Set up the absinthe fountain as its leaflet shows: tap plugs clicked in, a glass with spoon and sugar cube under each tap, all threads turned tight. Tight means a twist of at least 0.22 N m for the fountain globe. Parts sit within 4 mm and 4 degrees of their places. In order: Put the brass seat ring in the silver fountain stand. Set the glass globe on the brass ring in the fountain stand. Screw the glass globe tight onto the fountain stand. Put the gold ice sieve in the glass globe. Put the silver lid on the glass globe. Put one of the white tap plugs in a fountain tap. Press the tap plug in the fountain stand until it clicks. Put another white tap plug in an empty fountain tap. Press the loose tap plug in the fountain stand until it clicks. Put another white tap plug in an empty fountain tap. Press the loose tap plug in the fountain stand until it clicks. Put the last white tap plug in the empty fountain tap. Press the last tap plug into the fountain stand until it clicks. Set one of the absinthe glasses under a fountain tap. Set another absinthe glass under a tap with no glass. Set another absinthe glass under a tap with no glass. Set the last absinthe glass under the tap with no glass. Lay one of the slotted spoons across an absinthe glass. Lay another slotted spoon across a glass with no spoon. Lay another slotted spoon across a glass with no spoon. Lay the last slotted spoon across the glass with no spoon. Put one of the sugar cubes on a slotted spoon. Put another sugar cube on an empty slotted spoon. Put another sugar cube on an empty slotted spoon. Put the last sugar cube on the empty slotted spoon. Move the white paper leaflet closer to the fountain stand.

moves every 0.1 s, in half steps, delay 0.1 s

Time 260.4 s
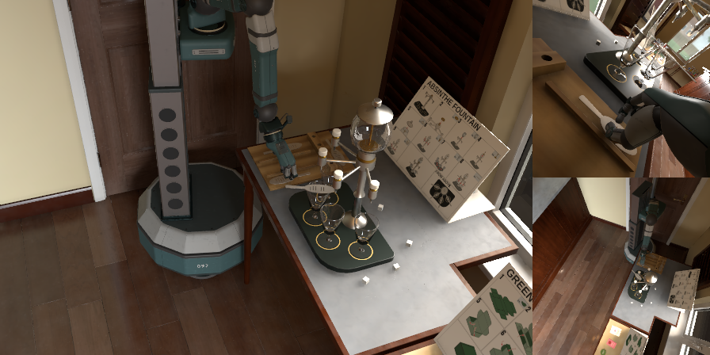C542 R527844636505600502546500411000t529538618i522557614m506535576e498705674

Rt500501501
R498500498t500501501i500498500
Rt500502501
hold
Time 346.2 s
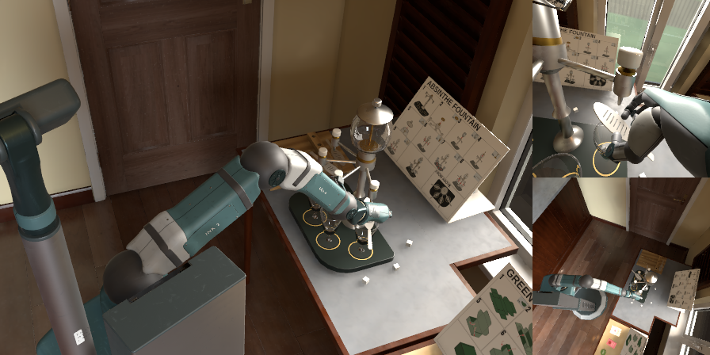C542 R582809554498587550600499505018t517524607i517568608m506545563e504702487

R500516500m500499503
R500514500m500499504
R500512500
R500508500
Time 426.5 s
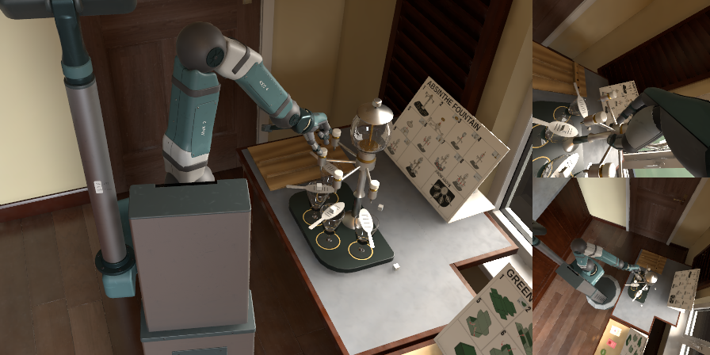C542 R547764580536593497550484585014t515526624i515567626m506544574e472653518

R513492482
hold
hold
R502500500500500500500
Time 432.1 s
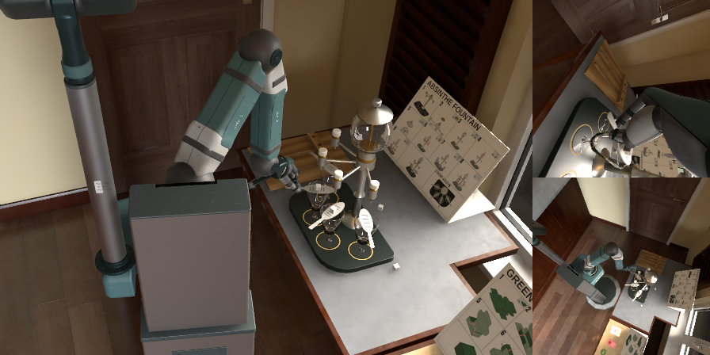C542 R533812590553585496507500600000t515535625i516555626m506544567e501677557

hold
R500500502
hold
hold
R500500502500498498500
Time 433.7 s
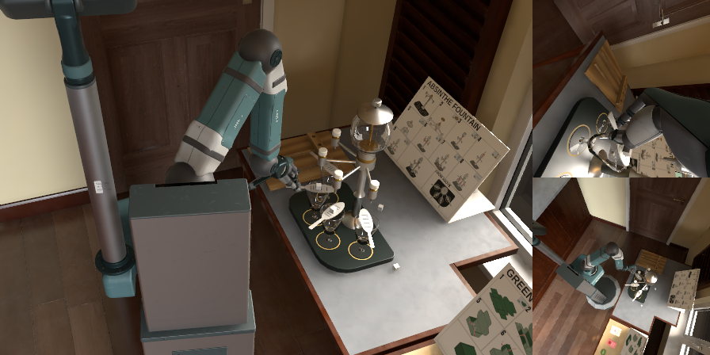C542 R533812591556583498504500600002t515533625i516555627m506544567e501678558

Rt500489500i498521499m500500504
Rt500495500i499514499m500500505
Rt500501500i500503499m500499504
Ri500496500m500500502
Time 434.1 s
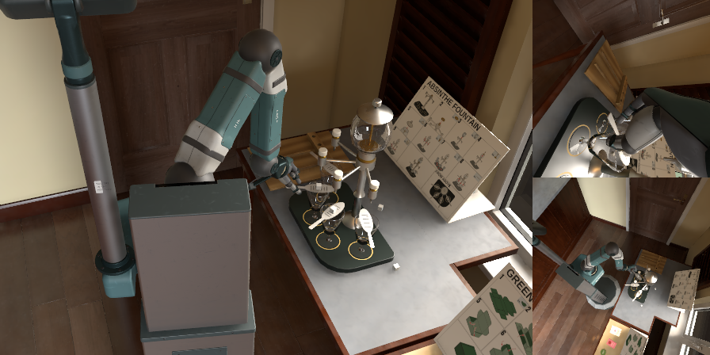C542 R533812591556583498504500600019t515523625i515571626m506544571e501678558

Rt500503500m500500502
R500488500
R500470500
R500456498
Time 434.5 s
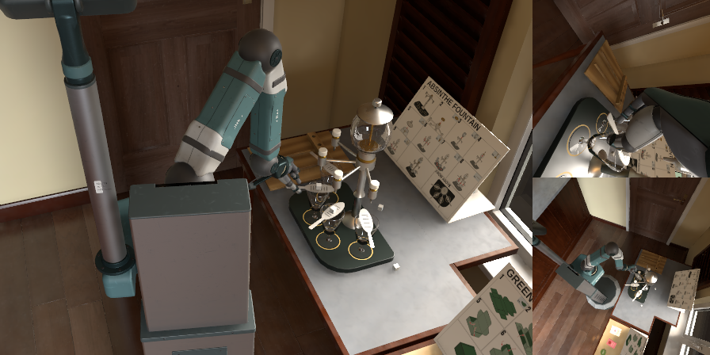C542 R533811591556583498504500600014t515527625i515568626m506543573e501677557

R500448498
R500458500
R500480500
hold
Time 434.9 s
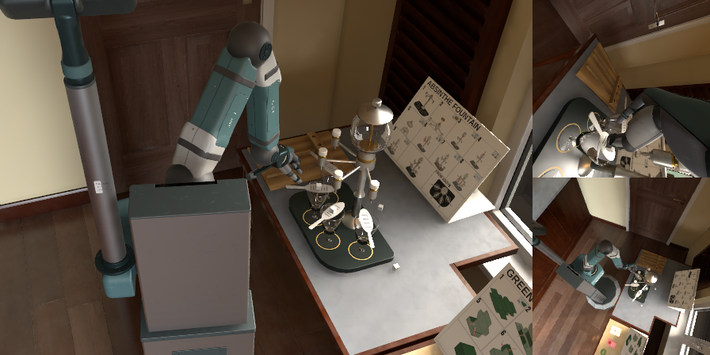C542 R533801591556583498504500600014t515527625i515568626m506543574e495669549

hold
R500500500
B496500502
B489500506
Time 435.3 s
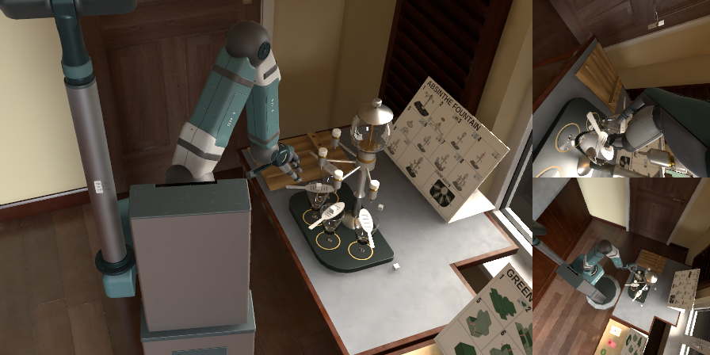C542 R533801591556583498504500600014t515527625i515568626m506543574e494668549

B481500511
B474500516
B467499521
B460499525
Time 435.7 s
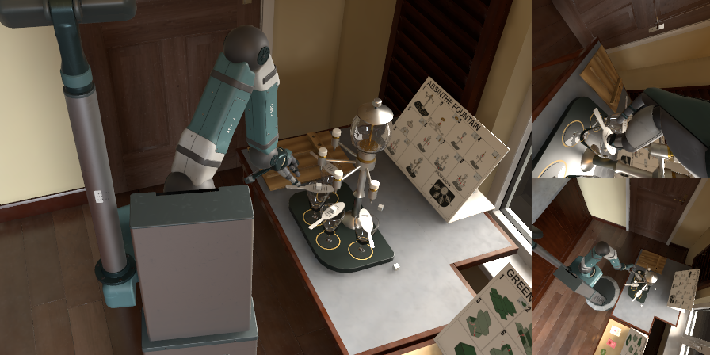C542 R531801586556583499501500600014t515527625i515568626m506543574e494668542

B454499527
B448499531
R500500500 B443498535
B439498537
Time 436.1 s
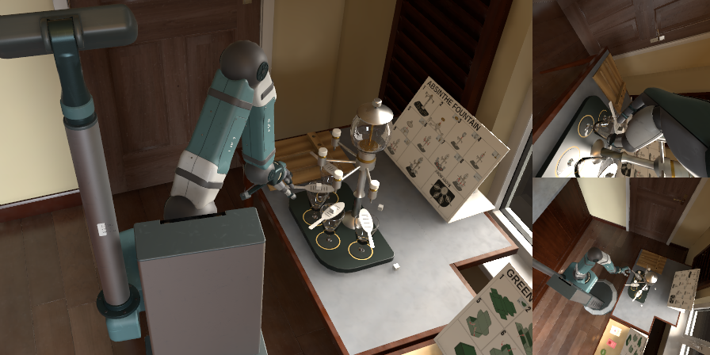C542 R526801571555583504493500600014t515527625i515568626m506543574e493668525

B435498538
B432497540
R498500500 B430497543
B429497542
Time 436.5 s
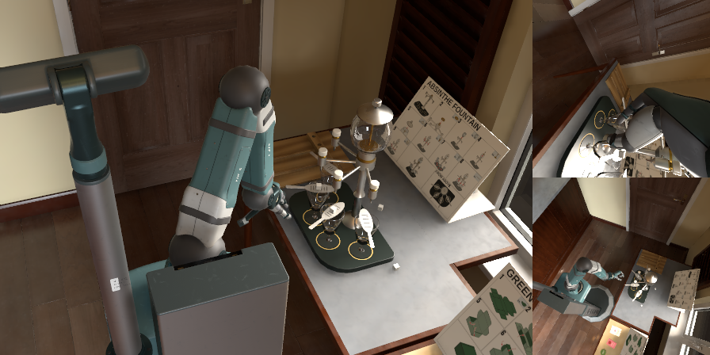C542 R522801551555583511481500598014t515527625i515568626m506543574e494668501

B429497542
B430497541
B431497540
B433497539
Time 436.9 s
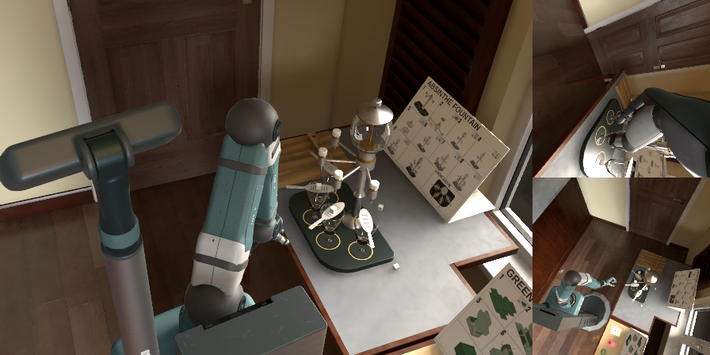C542 R520801527553583518468500595014t515527625i515568626m506543574e499668474

B437498537
B441498535
B445498534
B450498530
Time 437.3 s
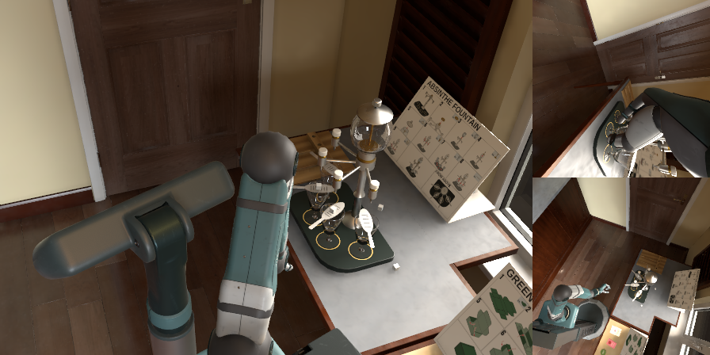C542 R521801505550583524457500590014t515527625i515568626m506543574e507668450

B456499525
R500500502 B463499521
B470499518
R500502502 B477499514
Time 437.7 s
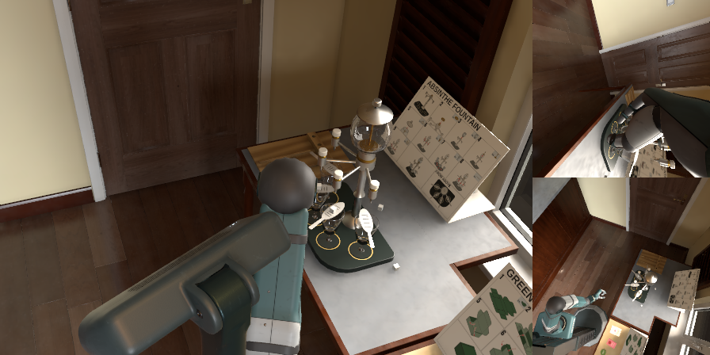C542 R523800490548583528450500586014t515527625i515568626m506543574e513668434

B485499508
B492499504
hold
hold
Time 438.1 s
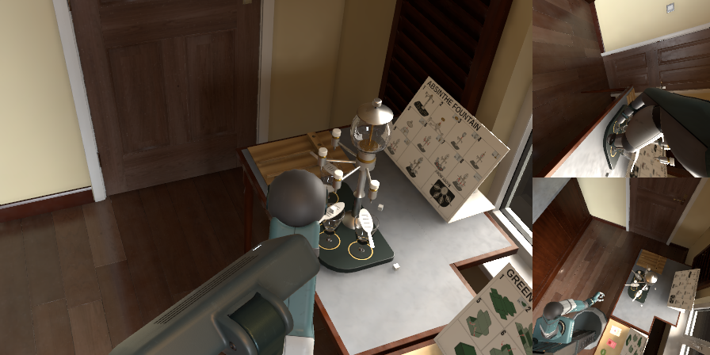C542 R525801485547583529447500585014t515527625i515568626m506543574e517668429

hold
hold
R502500502500502502500 B500500500
R516506510501510508500t500497500i500502500
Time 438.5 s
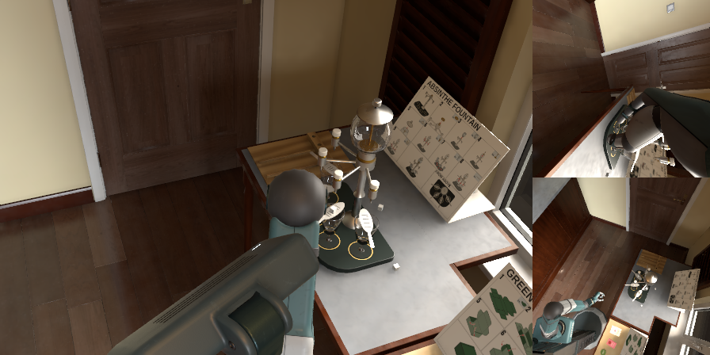C542 R525801485547583529447500585014t515527625i515568626m506543574e517668429

R533514519502522514500
R554522534506536523500
R573528544509548533500
R591536553514558540500
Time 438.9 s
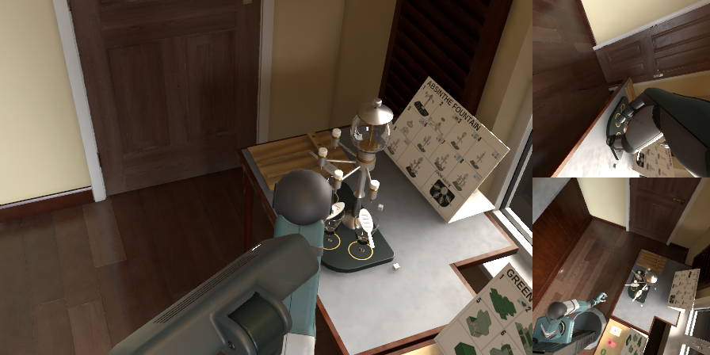C542 R532804489542588523462493592017t515524625i515569626m506543574e521672433

R606542559517564544500
R612544560519566546500
R614546560523566547500
R614546558525564547500
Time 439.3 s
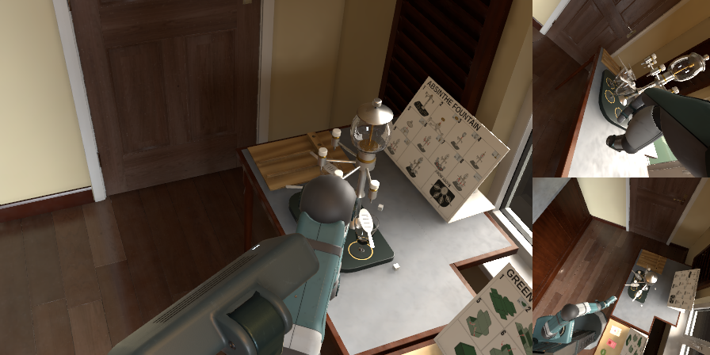C542 R552813502521596518513479597017t515524625i515569626m506543574e533683441

R614546558527562544500
R616548555529558544500
R616550555531558544500
R614550556533556544500
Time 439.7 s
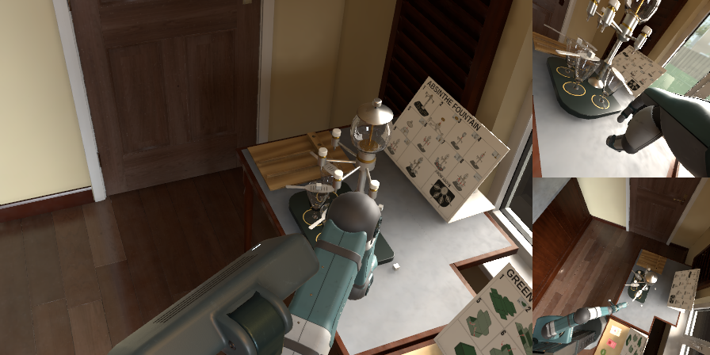C542 R575823516497595532562476575018t515524625i515569626m506543574e547699447

R611548552533552542500
R604546547532548538500
R593542542529542534500
R574534531524532527500
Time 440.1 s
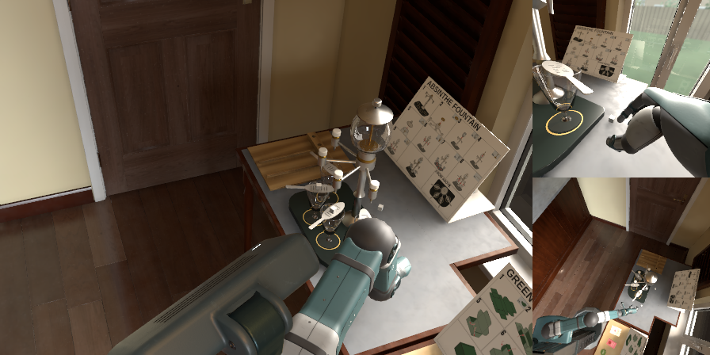C542 R597834529485582556591489540018t515524625i515569626m506543574e557719449

R554524522517524520500
R532512511510514511500
hold
hold
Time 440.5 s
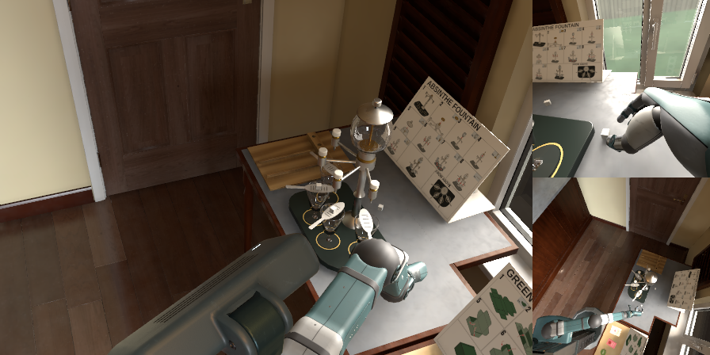C542 R608839536484571568598501522018t515524625i515569626m506543574e561732449

hold
R499504506
R498512512502498500500
R494518517
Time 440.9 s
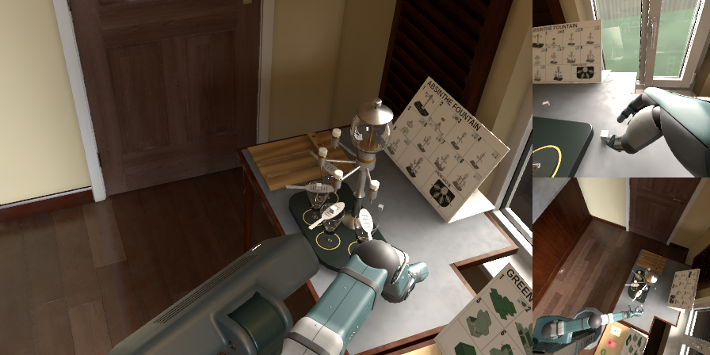C542 R609839536484571569598500522018t515524625i515569626m506543574e561732449

R495520521500498500500
R496518517
R498514512500498498500
R498510510
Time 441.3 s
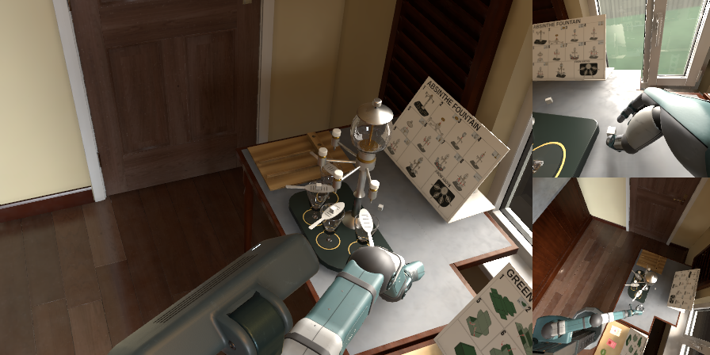C542 R608843540483571569597501523018t515524625i515569626m506543574e560739450

R499508508
R499506506500500500500
R499504504
hold
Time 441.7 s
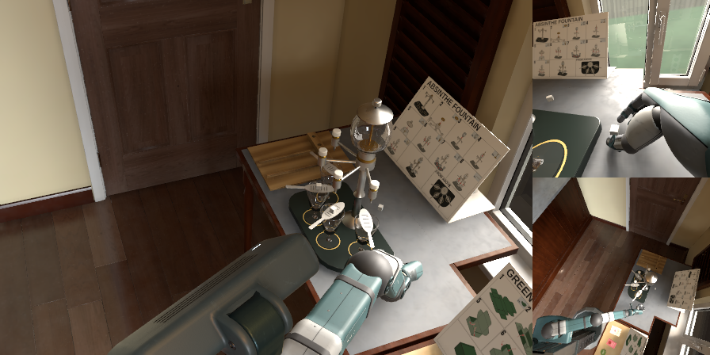C542 R607845542483571569597500524018t515524625i515569626m506543574e559742450

hold
hold
Rt500507500i500493500
hold
Rt500507500i500492500
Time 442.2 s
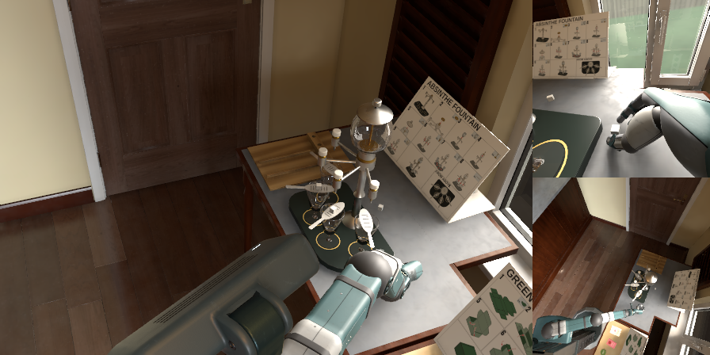C542 R607846542483571569597500524013t515527625i515567626m506543574e559742451

Rt500505500i501492500
Rt500505500i501492500
Rt500505499i501492499
Ri501495498
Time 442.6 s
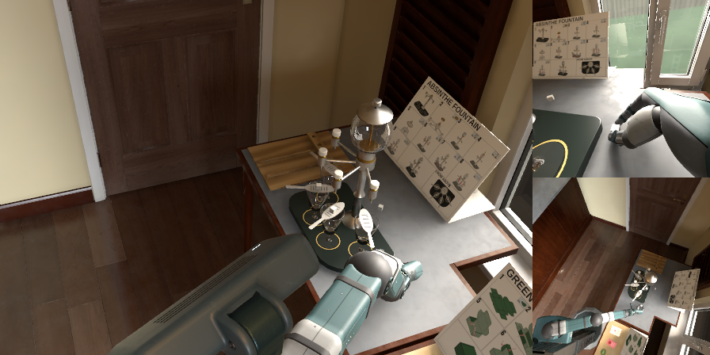C542 R607846542483571569597500524004t515532625i516559627m506543574e559742451

Rt501508497i502492496m500500497
R500488500i501493497
R500468498t501509498i501491498m500500497
R497448494m500500497
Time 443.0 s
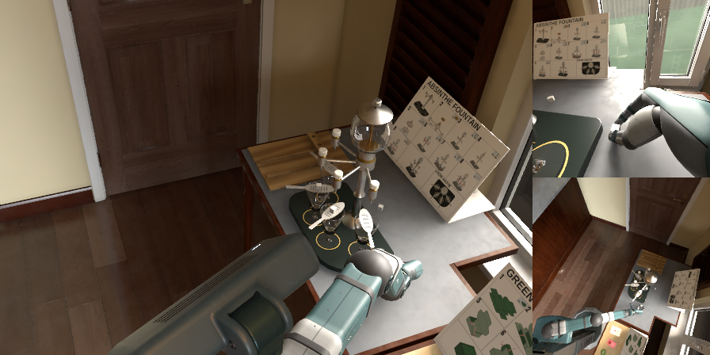C542 R607844542483571569597500524003t515533624i516558626m506543571e559741451

R492436485502502500500
R486428472504502501500m500500497
R477424455506504501500
R468420436509506503500m500500497
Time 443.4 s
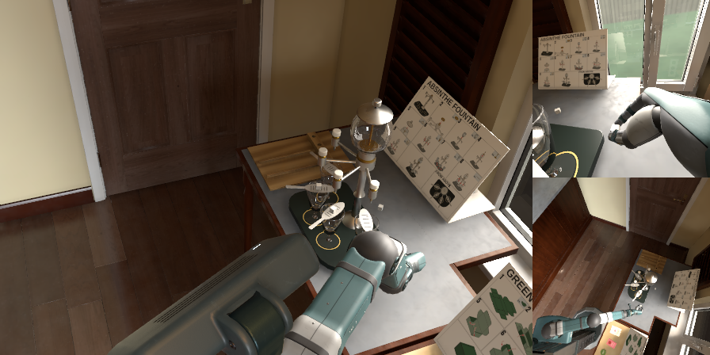C542 R605829537484569571597499523003t515532625i516558626m506544568e559726450

R460416421510506502500
R457416417510506502500
R460424421510506502500m500501498
R466436434509506503500
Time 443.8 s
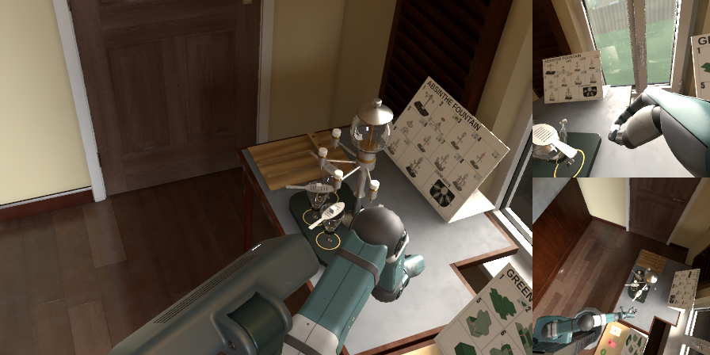C542 R598811520487563577598499517003t515532625i516558626m506544566e556703443

R472450452509504503500
R481470470
R490488489
R496498499500500500500
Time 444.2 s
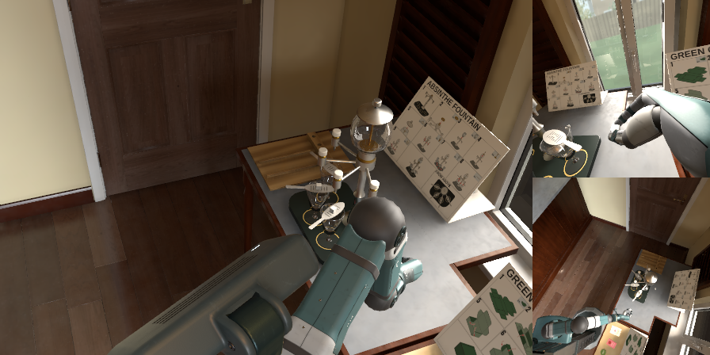C542 R593801511489559580599499514004t515532625i516558626m506545564e554691438

hold
hold
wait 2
B507500497
B519500493
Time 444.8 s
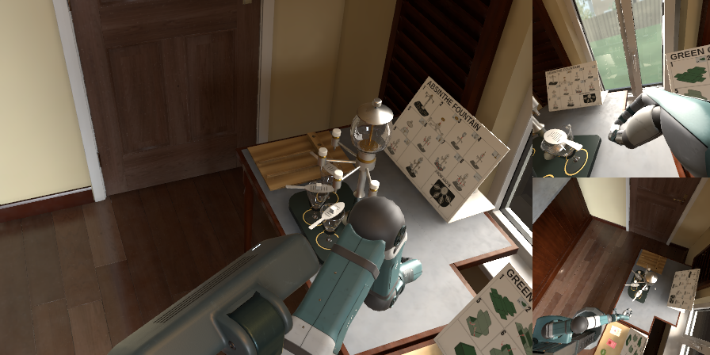C542 R593801511489559580599499515004t515532625i516558626m506545564e553691437

B531500489
B542500485
B551499481
B558499478
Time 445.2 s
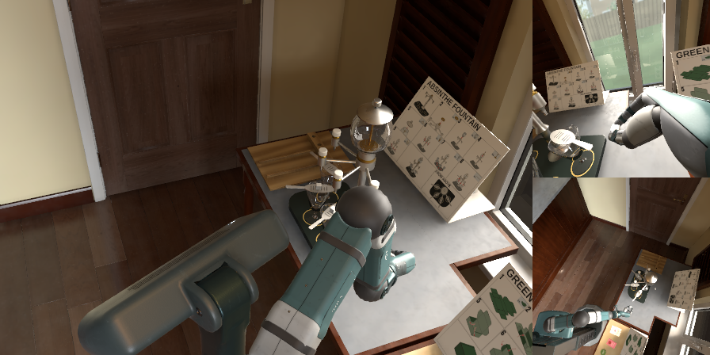C542 R590801518491559580599500511004t515532625i516558626m506545564e547691446

R500500502 B562499478
B563499478
B559499478
B554499479
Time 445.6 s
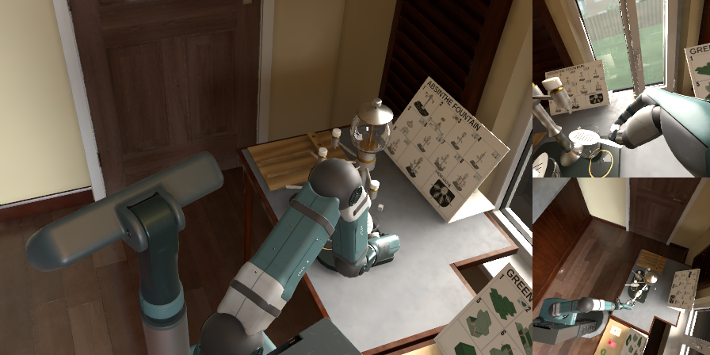C542 R583801534497559581600499505004t515532625i516558626m506545564e536691464

B546499482
B536499486
B524500492
B511500498
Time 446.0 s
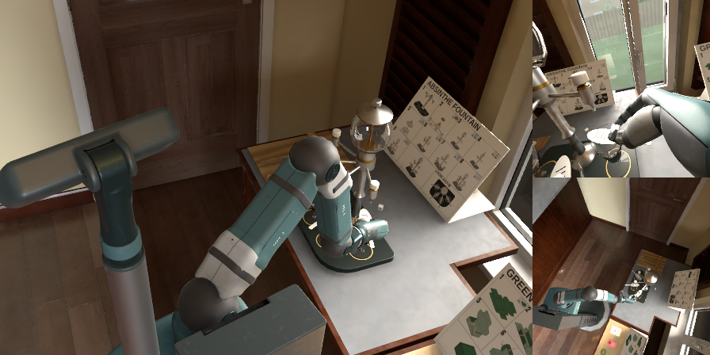C542 R579801546501559580600499499004t515532625i516558626m506545564e528691479

hold
hold
hold
hold
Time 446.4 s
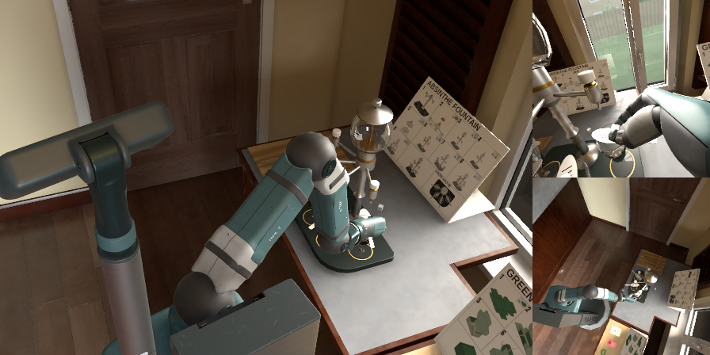C542 R578801547502559581600499498004t515532625i516558626m506545564e527691481

hold
R500500500
hold
hold
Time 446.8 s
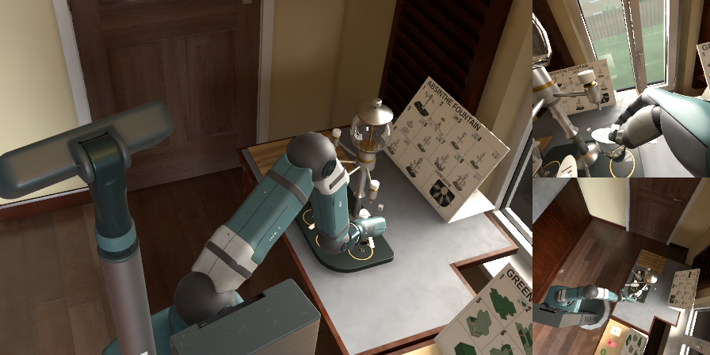C542 R578801547502559581600499498004t515532625i516558626m506545564e527691481

hold
R504502497504502501500
R508504497508504501500
R511508494512508502500
R513510492517508504500
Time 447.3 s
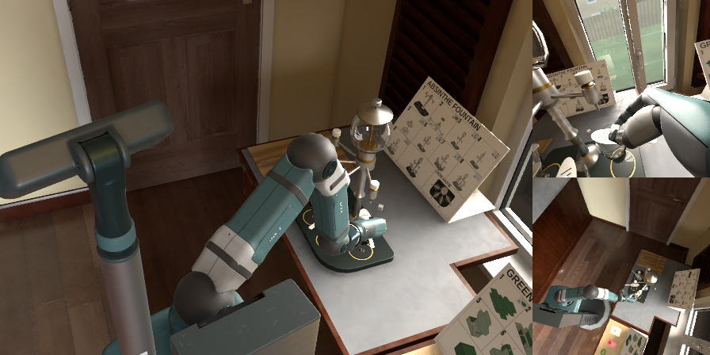C542 R579802547503557582600500497004t515532625i516558626m506545564e528692482

R511508494514508502500
R508506497510506500500
R505506503506502499500
R502510512502500500500
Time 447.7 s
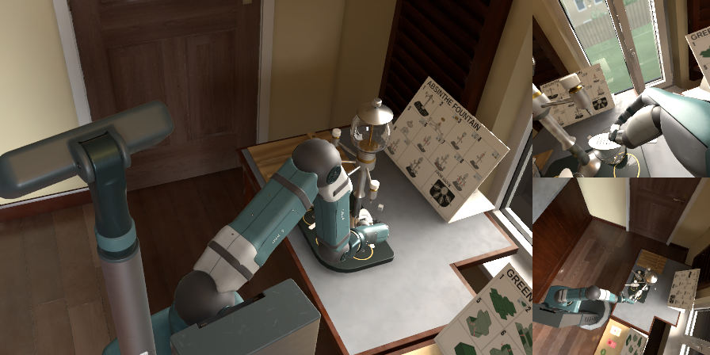C542 R581803546506548587600502491004t515532625i516558626m506545564e530696483

R501514520500498500500
R502514524500498500500
R501514520500498500500
R500510514
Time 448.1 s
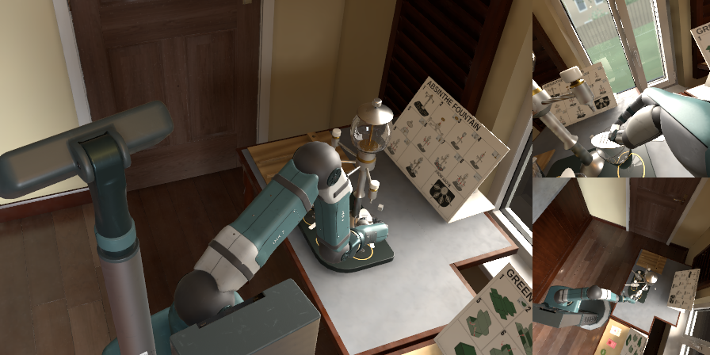C542 R582806550505547588600503493004t515532625i516558626m506545564e531699485

R501506510500498500500
R501506508
R499506506
R499504506
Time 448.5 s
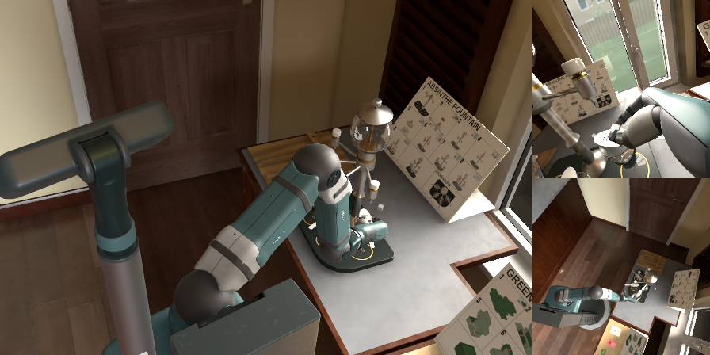C542 R582808553504547588600502494004t515532625i516558626m506545564e531702486

R501502504
R500502500
R500502500
R500502500
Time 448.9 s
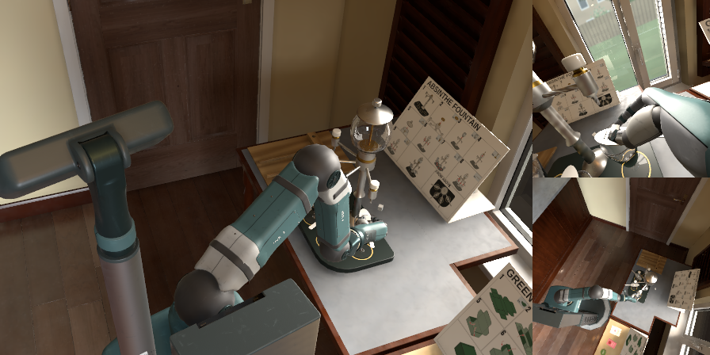C542 R582809554504547588600503494004t515532625i516558626m506545564e531703487

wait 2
Rt500507498i501494498
Rt500502499i500498499
Rt500499500i500501500
R500502500t500497500i500503500
Rt500495500i499505500
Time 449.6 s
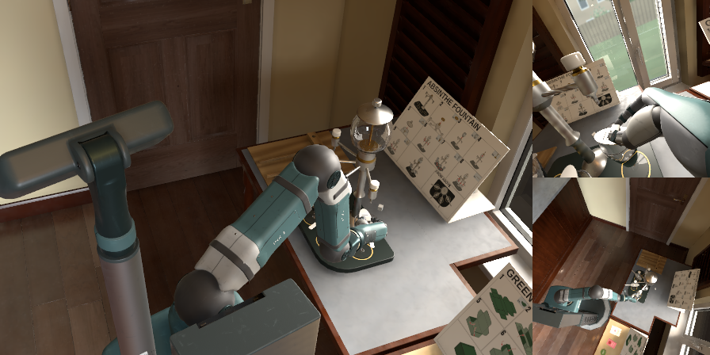C542 R582809554504547588600503494005t515531625i516559626m506545564e531703487

R500500500t500491500i499511499m500500502
Rt500496499i499508499m500497505
Rt500500499i500504499m500498505
Rm500500503
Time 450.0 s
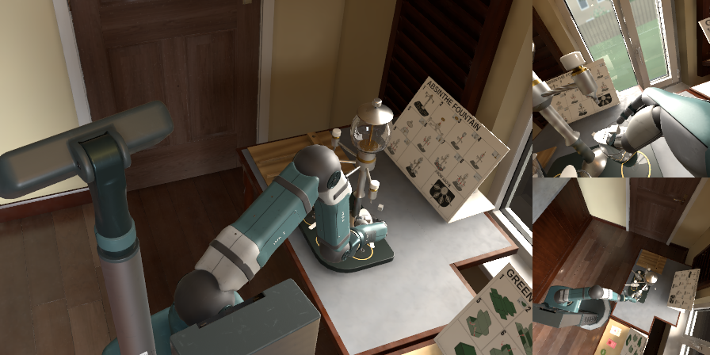C542 R582809554504547588600503494016t515524625i515567626m507544567e531703487

Ri500499500m500500502
Rm500500502
Rm500499503
Ri500499500m500500502
Rm500500502
hold
R500498498m500501502
hold
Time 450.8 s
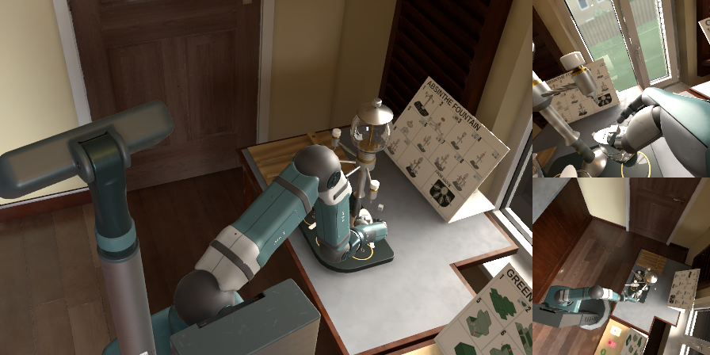C542 R582809554504547588600503494013t515527624i515567625m507542573e531703487

R499496496
R499494494
R499488482500502500500
R497480468500504500500
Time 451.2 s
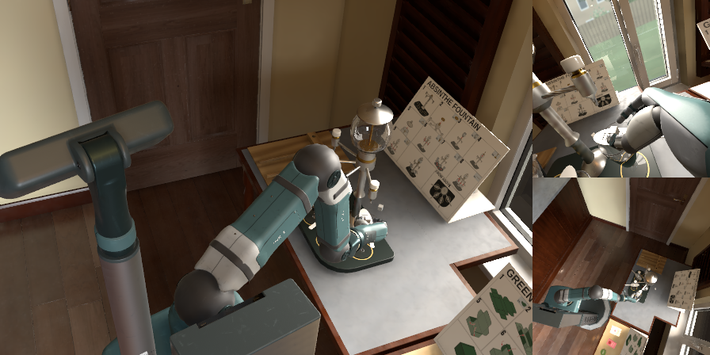C542 R582808552504547588600502494014t515527624i515567625m507543574e531702486

R494474460498504500500
R490472461498502498500
R481476467493500497500
R468480475489494496500
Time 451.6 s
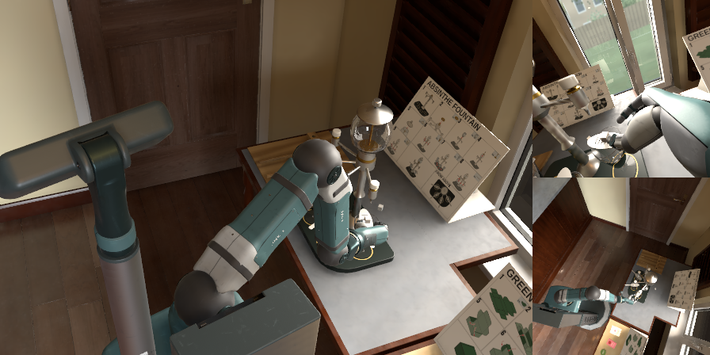C542 R580802544507549587600502491014t515527624i515567625m507543574e530696482

R451484483482488491500
R434486490476480487500
R413488499469472484500
R394490506465464481500
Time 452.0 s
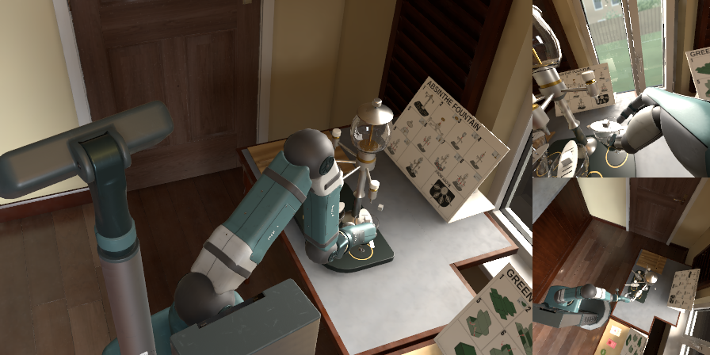C542 R568799540502561579600493503014t515527624i515567625m507543574e526688480

R380492510462456477500
R375494513460450476500
R373494515462448475500
R373494515464446475500
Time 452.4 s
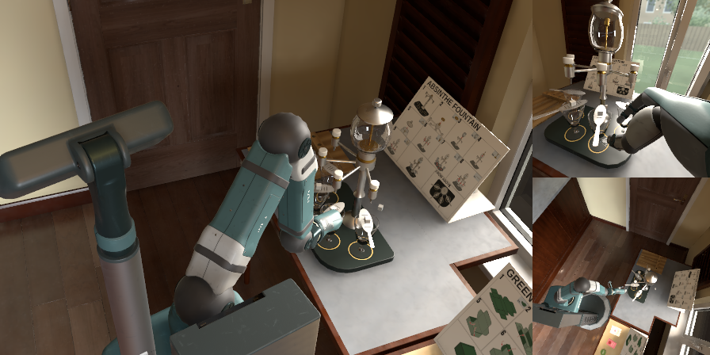C542 R543799540492582557590481539013t515527624i515567625m507543574e513678480

R381496516468446475500
R395496514472450478500
R415498511479460483500
R435498510486470488500
